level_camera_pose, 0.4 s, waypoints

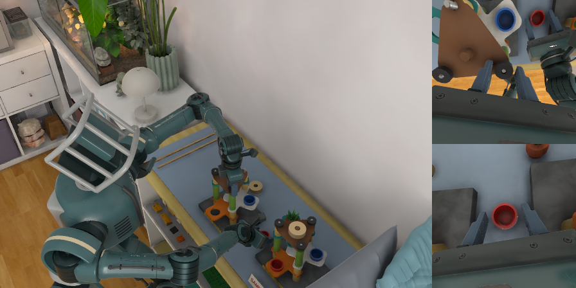R 128 1442 1061, 51 71 49, 69 0 -72, 59. L 16 1250 1122, 0 100 0, 25 0 -97, 40. Base. Camera 1480, -2 68 73, 100 3 0
R532860515551571549569500428059 L504812530500600500525500403040 B500500500

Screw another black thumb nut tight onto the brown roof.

L504812530500600500518500402030
